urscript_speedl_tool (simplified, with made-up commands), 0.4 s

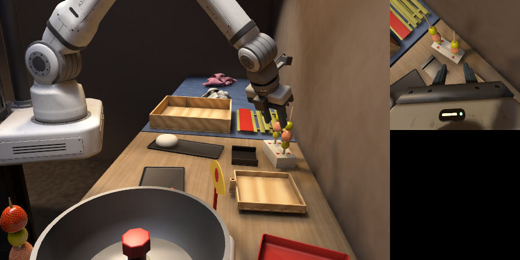R 232 254 773, 38 85 36, 67 1 -74, 40. Camera 411, 1 35 94, 100 -3 0

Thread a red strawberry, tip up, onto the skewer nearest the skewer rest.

speedl(in_tool([-0.209, -0.023, -0.092, 0.18, -0.12, -0.35]), a=5)
rq_move(163)
